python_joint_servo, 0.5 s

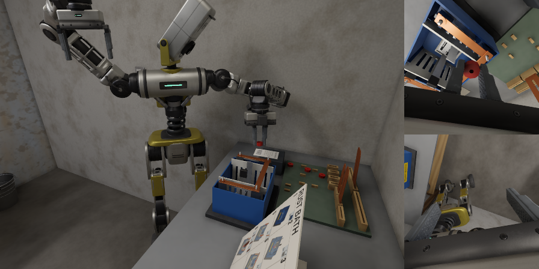R joints -9 138 49 92 -37 111 -141, 313 -255 564, 0 0 -100, 0 -100 0, 110. L joints 21 71 -12 133 -103 103 37, 336 313 226, 16 0 -99, 15 99 2, 24. Torso joints 472. Base. Camera 1074 -31 601, -91 14 -39, 16 99 -2
right.servo_j([-0.165, 2.414, 0.853, 1.597, -0.640, 1.946, -2.467])
right.gripper.move(0.110)
left.servo_j([0.372, 1.237, -0.211, 2.327, -1.805, 1.797, 0.648])
left.gripper.move(0.024)
torso.move(0.472)
base.move(0.000, 0.000, 0.000)

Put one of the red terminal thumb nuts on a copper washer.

right.servo_j([-0.164, 2.415, 0.854, 1.597, -0.639, 1.946, -2.466])
left.servo_j([0.765, 1.183, -0.631, 2.429, -1.630, 1.886, 1.470])
left.gripper.move(0.000)
